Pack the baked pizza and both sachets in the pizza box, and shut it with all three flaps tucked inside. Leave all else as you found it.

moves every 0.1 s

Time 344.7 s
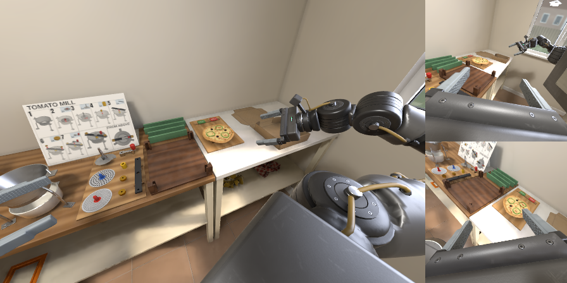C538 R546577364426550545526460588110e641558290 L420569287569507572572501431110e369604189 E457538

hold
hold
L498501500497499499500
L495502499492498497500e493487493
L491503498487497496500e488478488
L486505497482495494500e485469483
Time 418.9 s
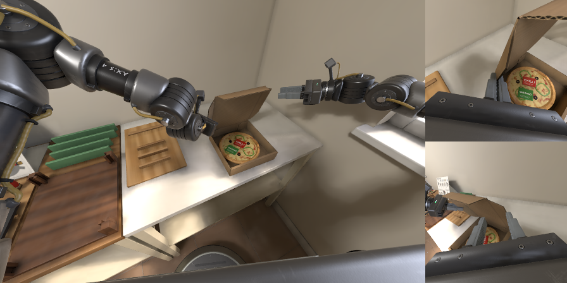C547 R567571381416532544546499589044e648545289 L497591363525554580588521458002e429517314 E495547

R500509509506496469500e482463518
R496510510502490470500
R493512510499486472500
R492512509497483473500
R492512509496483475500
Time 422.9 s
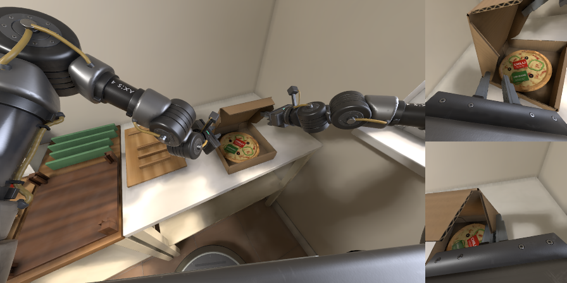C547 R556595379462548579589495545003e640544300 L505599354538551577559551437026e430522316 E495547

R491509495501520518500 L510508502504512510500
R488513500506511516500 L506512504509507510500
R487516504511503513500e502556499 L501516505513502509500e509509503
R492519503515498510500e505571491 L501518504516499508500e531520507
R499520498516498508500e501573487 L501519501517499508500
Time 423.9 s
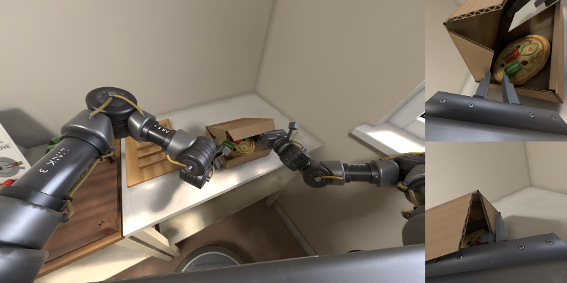C547 R554607376465508593593516534003e637583297 L508612351535532588536582456025e437560322 E495547

L474496492500500499500e452540493
R502501502501502500505 L480498495497501499500e484475502
R506503503501503501505 L493501497494502498500e515418508
R502503502500500501505 L499501500493501497500e539388500
L491499505493499498500e547384487
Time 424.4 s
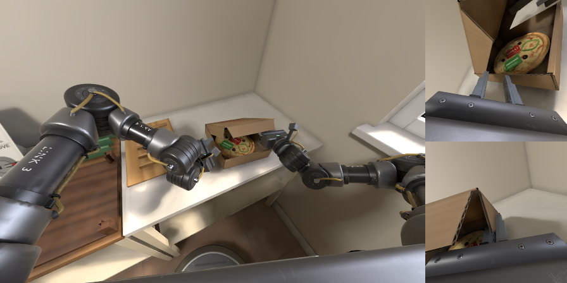C547 R554606376466506594593516533003e637584297 L502611349538534586539578452033e432547321 E495547

R499501500 L484497506493499498500e538405480
L485498505492499497510e519436480
L491497508488501493500e493458485
R499501500499500500500 L497495511485502491500e467477492
L499493513483503489510e447493496
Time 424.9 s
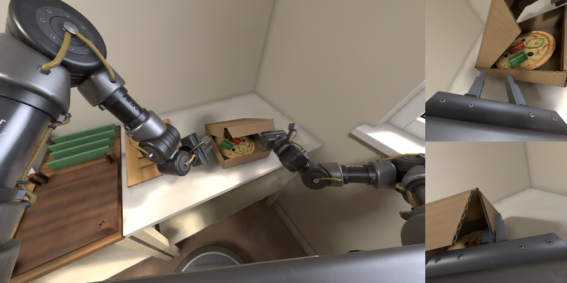C547 R554607376466506594593515533003e637584297 L496610352540544580545567440043e438517314 E495547

L499494514479503487500e432508498
L497494516476503485510e428513495
L496492518474504483500e431520493
L496491518473504483510e440525492
L496491518473503483500e450530494
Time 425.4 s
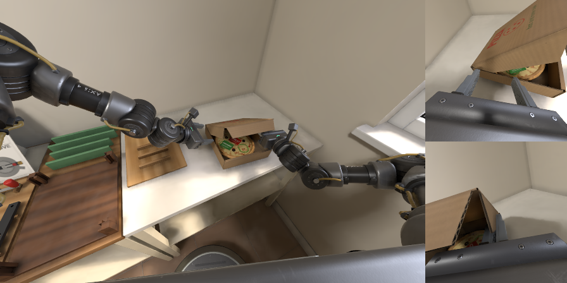C547 R554607376466506594593515533003e637584297 L495606360557559557552527419072e408523311 E495547

L496491517473503484511e463528495
L496491517473503484500e478524498
L496490518473504483510e488520500
L498490518473504484500e496520503
L499489518473504484510
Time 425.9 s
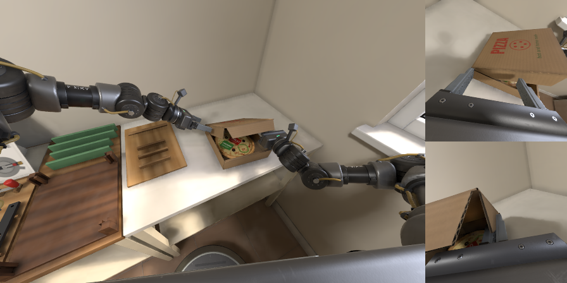C547 R554607376466506594593515533003e637584297 L493601369576559527548475416093e397534310 E495547

L504490519474504484500
L509492522475503484506
L521497525478503486500
L532502527482502489500
L541508524489501493500
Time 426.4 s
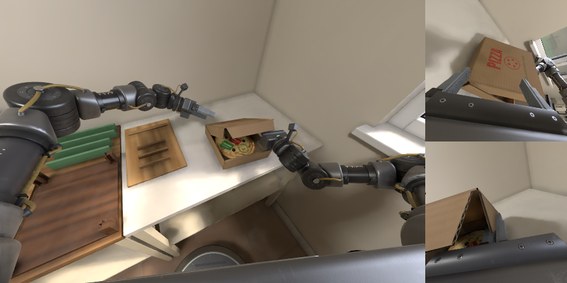C547 R554607376466506594593514533003e637584297 L500599380590544501533434432109e410551318 E495547

L544511521
L543513518
L539512517
L525508511
hold
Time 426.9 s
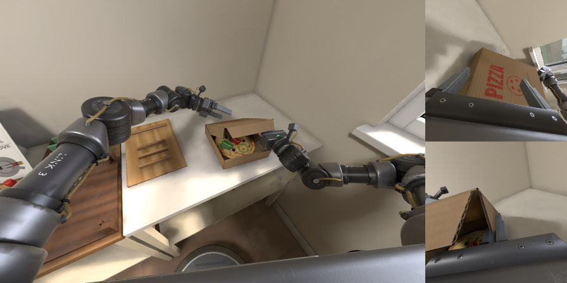C547 R554607376466506594593515533003e637584297 L518604388591541499531430435109e435561322 E495547

L500500502
hold
hold
R500501501499500500519 L500512498503504502500
L500523495506508503500
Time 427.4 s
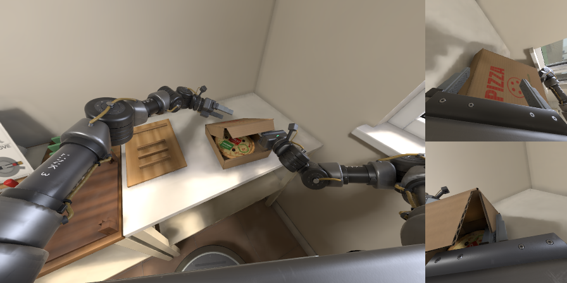C547 R554607376466506594593514533003e637584298 L518605389591542499531432434109e436562322 E495547

L501527493505508503500
R501500499499500501512 L501521493503505501500
R504499488 L501511495
R508498476
R511497466
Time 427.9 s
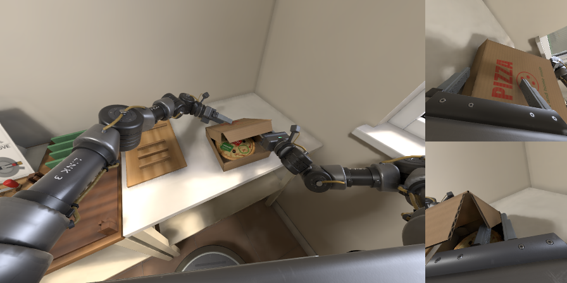C547 R556607372466507594593515533023e639584295 L519613386590544494527436428109e440566321 E495547

R512497465499500499511
R507502466492499496500
R501506469485498492510 L500501500
R496508474481497490500
R494509478480497490500e511455501
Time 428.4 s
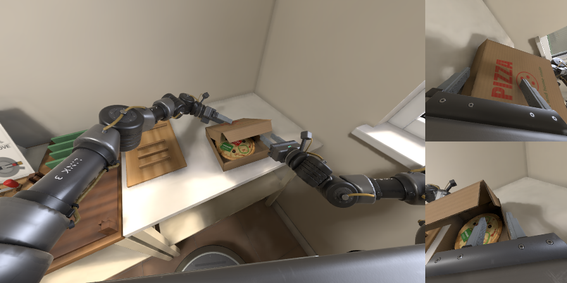C547 R558608356465525590594512533044e646579287 L519613386590544494527436428109e440567321 E495547

R494509482481498491511
R495508484483498492500
R496508485484499493500
R497508486485499493511e479434532
R497508486485499492500e463423542
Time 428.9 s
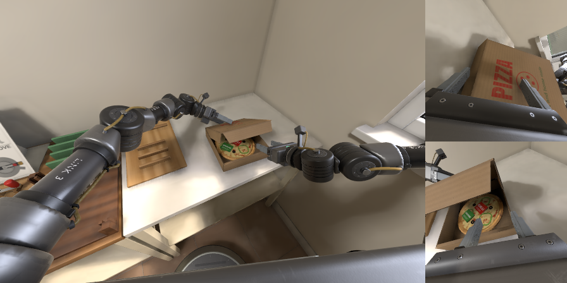C547 R555612348467552579594509533066e644553295 L519614386590544494527436428109e440567321 E495547

R496510487484499492500e446411545
R497509489484499491500
R494511486483499490513e432427535
R488513481480499489500e424443533
R484516477477499488511e426459530
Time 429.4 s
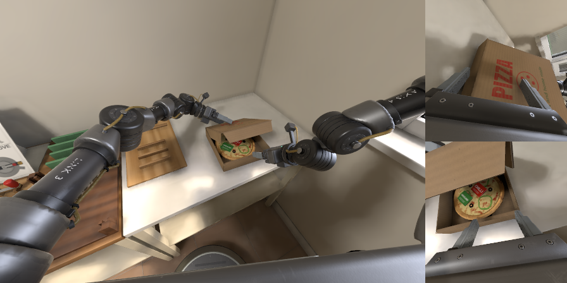C547 R553617341474575561594505534079e617519313 L519613386590544494527436428109e440567321 E495547

R482516477476499487500e437475524
R484515485481499490500e461495517
R488514500489499494500e484511513
R493512511e501521510 L501500499502500501500
R496508513e506520507 L502502498504500502500
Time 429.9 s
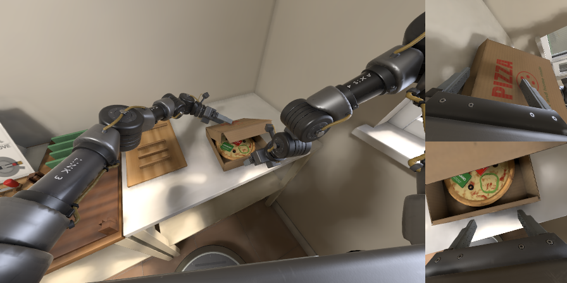C547 R546624337485591540594500535090e601518321 L519613386590544494527436428109e440566321 E495547

R496504509e506514504 L502504496507500503500
R497501505e505510502 L501505495510500504500
R498499502e505508501 L501505494513500505500
R500497501e506504499 L501507495514500505500
R501491499e508501497 L502507496512500504500
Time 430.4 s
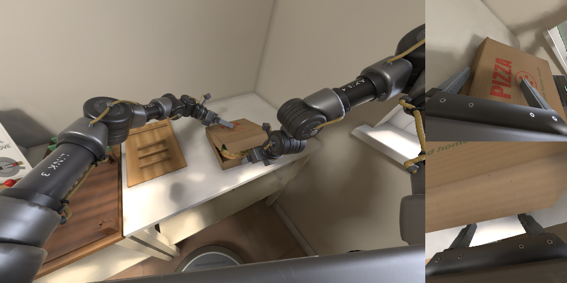C547 R545625339485591539594500535090e603523322 L520616384587550502531451418109e433560322 E495547

R502481495e511495493 L501505498508500503500
R503472491e511486489 L500502499505500502500
R504469489e508478486 L500502499503500502500
R502474494e505478488 L500502499502500501500
R498486505 L501502499502500501500
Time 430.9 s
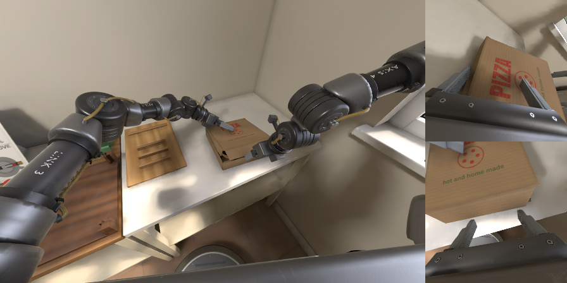C547 R546613336485590540594500535090e607516317 L520617383585552507532459415109e431558322 E495547

R495498515 L500503500502500501500
R493504521 L500503501502500501500
R494506518 L500503500503500501500
R495510512 L500503499505500502500
R498511505 L501505497508500503500
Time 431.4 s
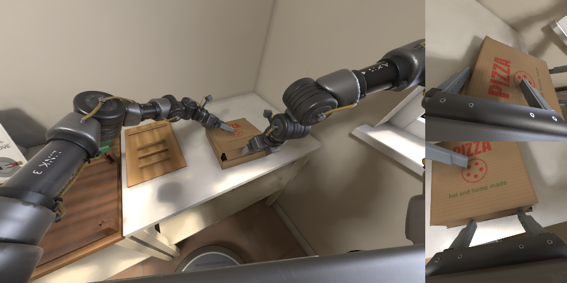C547 R544614343485591539594500535090e606518319 L520617383584553510533464413110e430557322 E495547

R501510497 L501506497509501504500
R503505492 L502509496508501504500
R506501486 L501511497506501504500
R506498486 L501513497
R504498492
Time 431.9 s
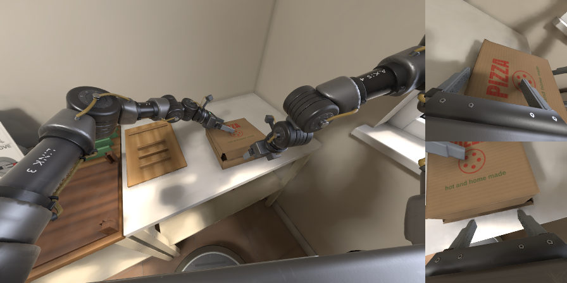C547 R546616339485591540594500535090e607520319 L520616383583553515534473410109e428555322 E495547

hold
hold
R500500501
hold
R501500502 L502512499500501504500
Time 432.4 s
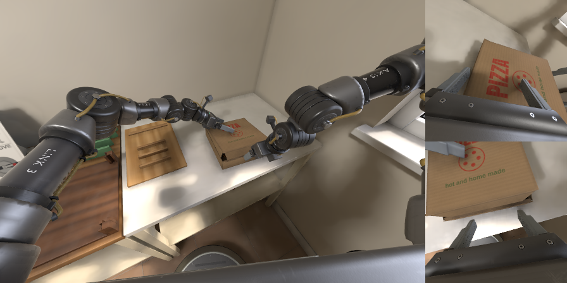C547 R546615338485591540594500535090e607519319 L520616383584553515534472410109e428555322 E495547

R501500505 L502510502496501502500
R501500509499500500500 L503507504493501501500
R498499512e500498499 L502504505493501500500
R496499514e498498501 L501501504496500500500
R494499515e496501503 L500500502498500500500
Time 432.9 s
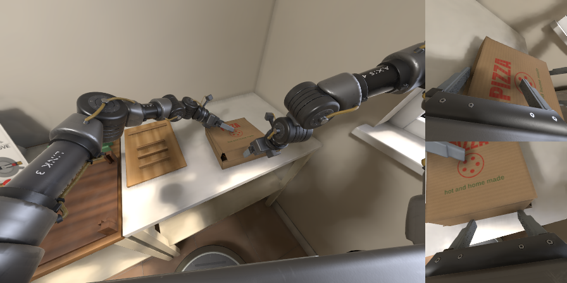C547 R545615341485591539594500535090e607519318 L520617384585553508532462413109e431558321 E495547

R494500513e497502503 L500499500501500501500
R496501509 L501501498502501501500
R499502504 L502502498504500502500
R500503502 L502503498505500502500
R500504500 L501504498505500502500
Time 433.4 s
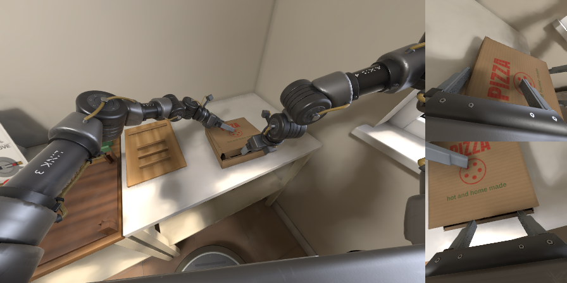C547 R544616345485591538594500535090e606520319 L520618384584554511533466412110e431557322 E495547

R500504500 L501504498505501502500
R500504500 L501504498505501502500
L501504498
hold
hold
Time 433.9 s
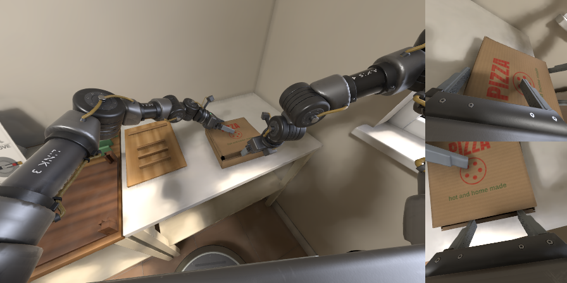C547 R544617344485591538594500535090e606521320 L520618384583555514534472410110e430556322 E495547

hold
hold
hold
R504497493 L501503499501500501500
R509494485
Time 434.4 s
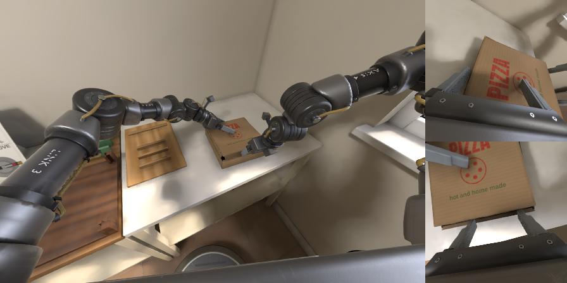C547 R545616343485591539594500535090e606521319 L521619384582555515534473410109e430556321 E495547

R518491486 L501504498503500502500
R525490494 L501504498504501502500
R529491502 L501504498505501502500
R527492505 L501505499506500502500
R518495504 L500505499506500503500
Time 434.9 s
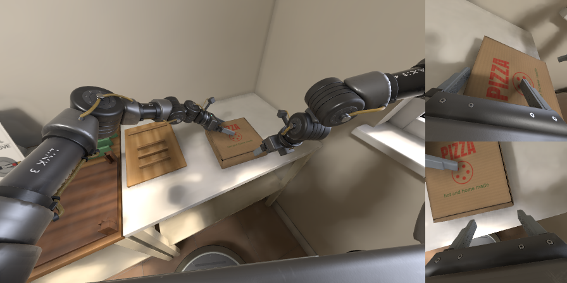C547 R556612341485591539594501535090e619520312 L521620383581556519535481408109e430554322 E495547

L500505499506500503500
L499504499
hold
hold
hold
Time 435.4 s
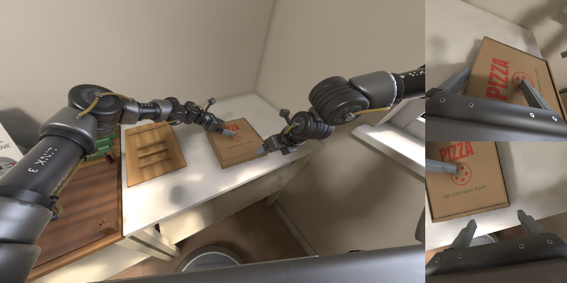C547 R557612342485591539594500535090e622521310 L521620383580556521535485407110e429553322 E495547

R508493504e509494491 L498491502
R517484508 L494478503
R526475512 L486463499
R532471512e533506471 L476459490
R534468514e532508470 L468460482
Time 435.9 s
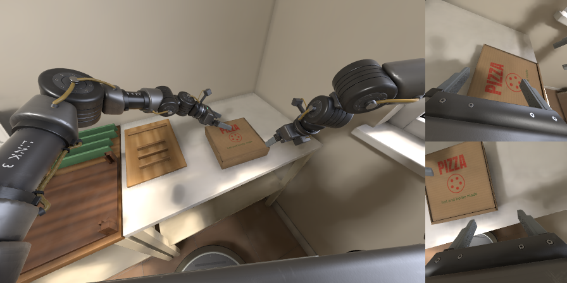C547 R567603346485591539594501535090e630520301 L514607381580557521535485407109e423544320 E495547

R534468514e528506471 L462464477
R529472513e518500477 L461468475
R523479510e513499483 L462469475
R513488506 L467473478
R506495503 L473478481
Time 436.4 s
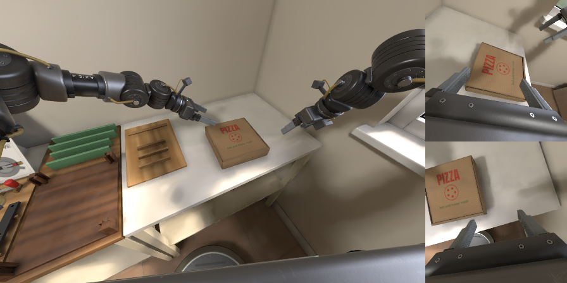C547 R579592351485591539594501535090e640521291 L497592370580557521535486407109e403529312 E495547

L484487489
hold
hold
hold
hold
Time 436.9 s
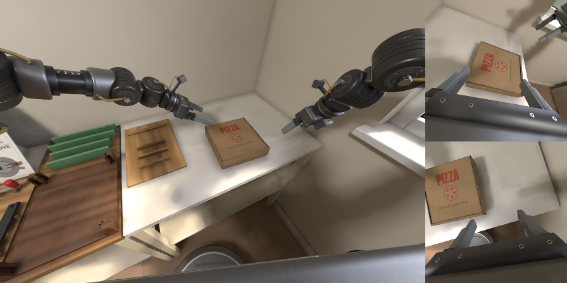C547 R579592351485591539594500535090e639521291 L495590368580557521535485407109e399526308 E495547

hold
hold
hold
hold
hold
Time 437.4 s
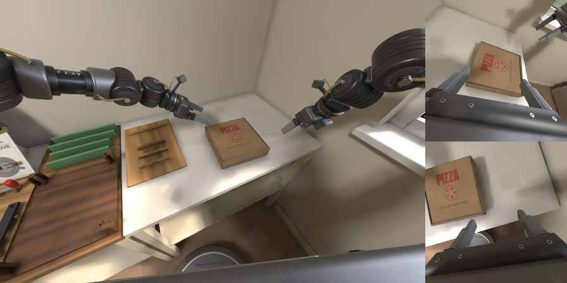C547 R579592351485591539594500535090e639521291 L495590368580557521535485407109e399526309 E495547

R500500499
hold
hold
hold
hold
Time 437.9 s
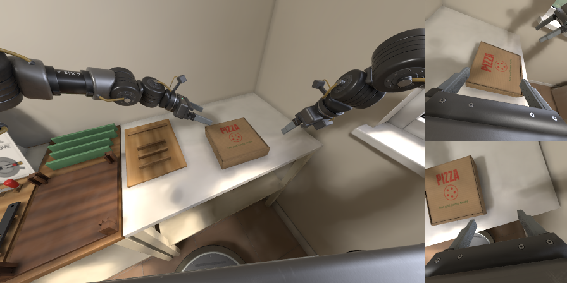C547 R579592351485591539594500535090e640521291 L495590368580557521535485407109e399526309 E495547

done
